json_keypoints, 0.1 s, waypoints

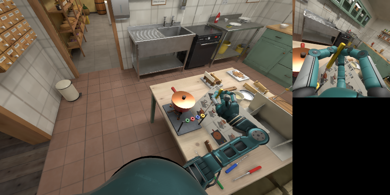R 572 -337 1211, 100 -6 -2, -6 -100 -1, 7, tips 0 -21 152, 6 4 147, -6 4 147. Base. Head 9 49. Camera 107 11 1643, 65 10 -75, 15 -99 0
{"arm": {"points": [452.4, -329.6, 1213.4, 573.0, -323.0, 1211.3, 571.4, -350.3, 1211.1], "thumb": [0.0, -21.1, 152.1], "index": [6.4, 3.7, 146.7], "middle": [-6.5, 3.8, 146.8]}, "base": [0.0, 0.0, 0.000], "head": [0.150, 0.850]}

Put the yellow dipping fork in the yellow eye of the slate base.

{"arm": {"points": [451.7, -329.5, 1190.4, 572.2, -325.3, 1187.8, 570.7, -348.7, 1187.7], "thumb": [0.0, 4.6, 138.0], "index": [-11.1, -6.5, 133.2], "middle": [10.9, -6.3, 133.2]}, "head": [0.140, 0.850]}
